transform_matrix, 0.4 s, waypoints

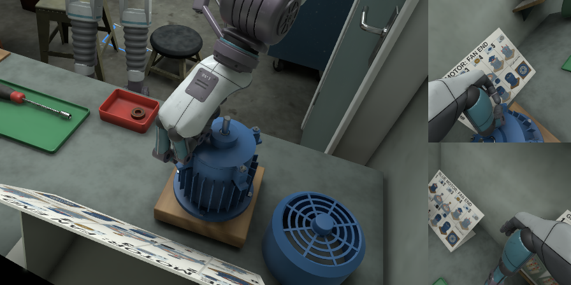R 682 -70 364, 0 0 -100, 100 0 0, 119, tips 21 -14 152, 30 130 154, 6 130 155. L 722 324 179, -7 5 -100, -80 59 8, 0, tips 25 -46 133, 27 -71 136, 9 -55 79. Base. Camera 1102 328 621, -68 6 -73, -4 99 12
right matrix: 0.000 1.000 0.000 0.682 1.000 0.000 0.001 -0.070 0.001 0.000 -1.000 0.364; gripper: 0.119; thumb: 0.021 -0.014 0.152; index: 0.030 0.130 0.154; middle: 0.006 0.130 0.155
left matrix: -0.593 -0.802 -0.067 0.722 -0.805 0.591 0.050 0.324 0.000 0.083 -0.997 0.179; gripper: 0.000; thumb: 0.025 -0.046 0.133; index: 0.027 -0.071 0.136; middle: 0.009 -0.055 0.079
base: 0.000 0.000 0.000

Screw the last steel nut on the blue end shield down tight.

right matrix: 0.000 1.000 0.000 0.682 1.000 0.000 0.000 -0.070 0.000 0.000 -1.000 0.364
left matrix: -0.591 -0.804 -0.069 0.722 -0.807 0.589 0.049 0.325 0.002 0.085 -0.996 0.179; gripper: 0.003; thumb: 0.025 -0.041 0.134; index: 0.027 -0.075 0.136; middle: 0.009 -0.054 0.079
